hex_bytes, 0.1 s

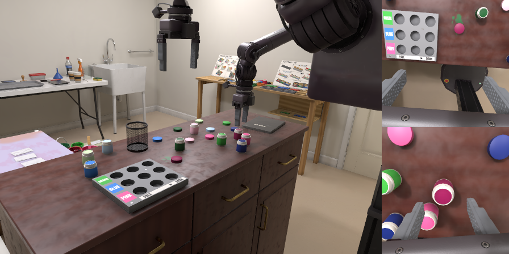R 223 344 1117, -1 100 0, 57 1 82, 60. L -31 87 813, 0 100 0, 70 0 71, 110. Base. Camera 429, 1 32 95, 100 -3 0

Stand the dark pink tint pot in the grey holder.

8067FB809800800800739800800800800800800000800800800
